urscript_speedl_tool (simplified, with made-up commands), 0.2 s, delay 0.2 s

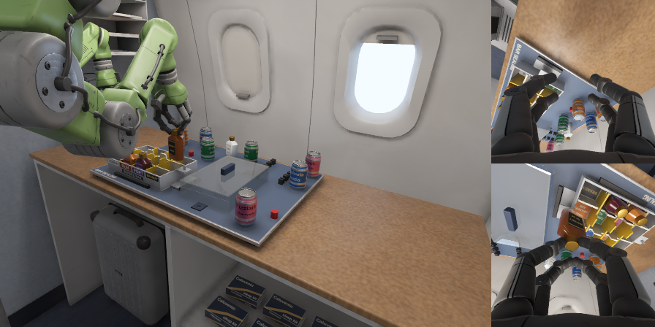R -192 231 822, 6 94 34, -99 0 17, 14, tips 18 -16 146, 18 14 146, -18 5 146, -18 -6 146. L -463 247 1047, 17 98 1, -5 0 100, 51, tips 18 33 147, 18 -33 147, -18 -32 147, -18 33 147. Base. Camera 435, 2 38 93, 100 -5 0

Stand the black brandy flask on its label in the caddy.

right: speedl(in_tool([0.043, 0.077, -0.003, -0.06, 0.01, -0.19]), a=5)
right: rq_move(255)
right: set_thumb([0.000, 0.000, 0.000])
right: set_index([0.000, 0.000, 0.000])
right: set_middle([0.000, 0.000, 0.000])
right: set_ring([0.000, 0.000, 0.000])
left: speedl(in_tool([0.000, 0.000, 0.000, 0.00, 0.00, 0.00]), a=5)
left: rq_move(152)
left: set_thumb([0.000, 0.000, 0.000])
left: set_index([0.000, 0.000, 0.000])
left: set_middle([0.000, 0.000, 0.000])
left: set_ring([0.000, 0.000, 0.000])
set_base([0.000, 0.000, 0.00])
